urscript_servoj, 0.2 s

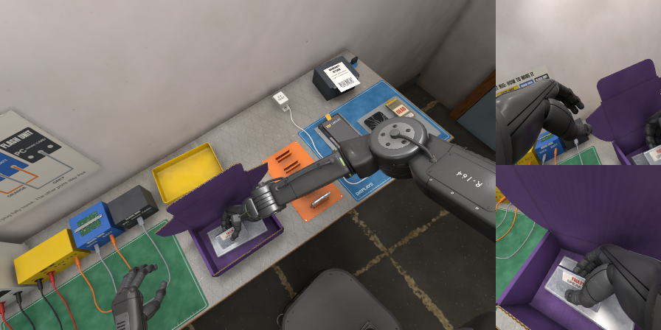R joints 67 19 -104 78 60 -29 99, 523 66 64, -27 67 -69, 91 -6 -41, 28, tips 12 19 104, 17 59 105, 3 59 105, -11 59 103, -23 61 92. L joints 33 79 -51 123 27 -14 71, 507 226 270, 37 -50 -78, -85 16 -50, 27, tips 13 -20 105, 18 -59 106, 3 -59 105, -10 -60 102, -23 -62 92. Torso joints 830. Base. Camera 341 44 808, 37 -20 -91, -67 -73 -11
servoj([1.1707, 0.3359, -1.8124, 1.3668, 1.0430, -0.5086, 1.7342]) # right
rq_move(167) # right
set_thumb([0.012, 0.019, 0.104]) # right
set_index([0.017, 0.059, 0.105]) # right
set_middle([0.003, 0.059, 0.105]) # right
set_ring([-0.011, 0.059, 0.103]) # right
set_little([-0.023, 0.061, 0.092]) # right
servoj([0.5802, 1.3819, -0.8944, 2.1445, 0.4626, -0.2386, 1.2460]) # left
rq_move(170) # left
set_thumb([0.013, -0.020, 0.105]) # left
set_index([0.018, -0.059, 0.106]) # left
set_middle([0.003, -0.059, 0.105]) # left
set_ring([-0.010, -0.060, 0.102]) # left
set_little([-0.023, -0.062, 0.092]) # left
set_torso([0.830])
set_base([0.000, 0.000, 0.0000])

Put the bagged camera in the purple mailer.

servoj([1.1552, 0.3668, -1.7717, 1.4357, 0.8312, -0.5443, 1.8492]) # right
rq_move(166) # right
set_index([0.018, 0.059, 0.105]) # right
set_little([-0.024, 0.062, 0.091]) # right
servoj([0.5796, 1.3820, -0.8936, 2.1453, 0.4617, -0.2392, 1.2468]) # left
rq_move(169) # left
set_thumb([0.012, -0.019, 0.105]) # left
set_middle([0.003, -0.060, 0.106]) # left
set_little([-0.023, -0.061, 0.092]) # left
set_base([0.000, 0.000, 0.0001])
